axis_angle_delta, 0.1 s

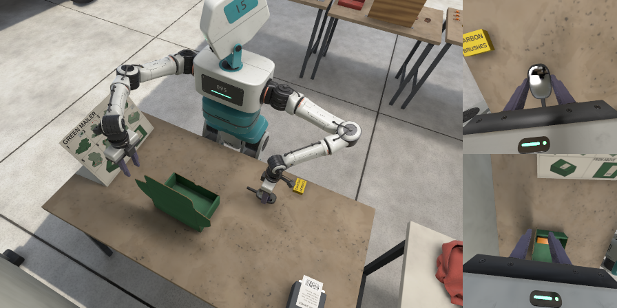R 590 -163 262, 0 0 -100, -100 2 0, 45. L 320 343 55, 1 0 -100, 100 -1 1, 57. Base. Camera 981 451 1220, -55 -25 -80, -47 88 4

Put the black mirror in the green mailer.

right position: 0.0 0.0 0.0
left position: -0.1 0.0 0.0; rotation: -0.03 1.00 0.02 0.2; gripper: 5.5
base: 0.0 0.0 0.0
